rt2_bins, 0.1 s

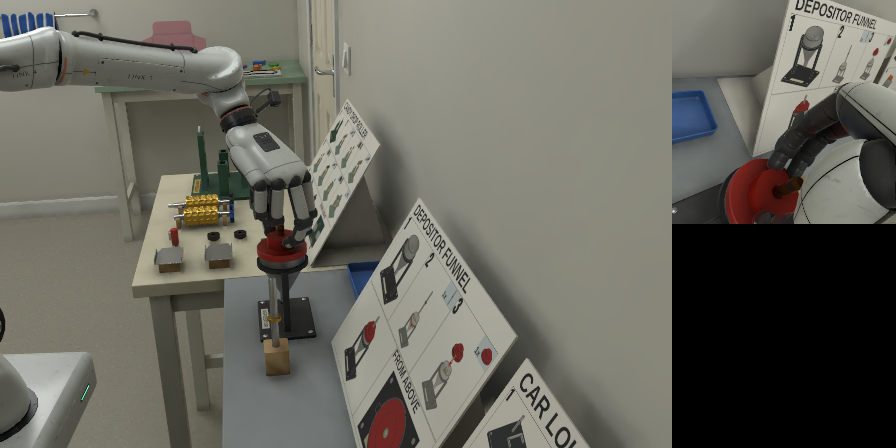R 540 214 181, -3 0 -100, 69 -72 -2, 41, tips 23 31 176, 33 93 177, 9 94 176, -14 57 90, -30 57 80. Base. Camera 607 -902 675, 2 92 -40, 100 -3 -2

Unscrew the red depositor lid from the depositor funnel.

0 128 128 128 128 126 164 206 128 128 128 128 128 128 128 128 128 128 128 127 127 129 127 128 128 128
